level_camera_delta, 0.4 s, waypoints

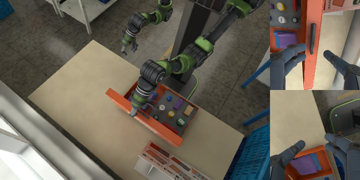R -28 978 792, 0 100 0, 79 0 61, 40, tips 0 -29 146, 12 28 147, -12 28 147. L 27 806 315, -2 100 -3, -60 -3 -80, 35, tips 0 26 146, 12 -26 147, -12 -25 146. Base. Camera 1964, 1 89 46, 100 -1 0

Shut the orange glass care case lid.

R500500500500500500501t500500500i500500500m500500500 L500507500499500501498t500498500i500502500m500502501 B500500500
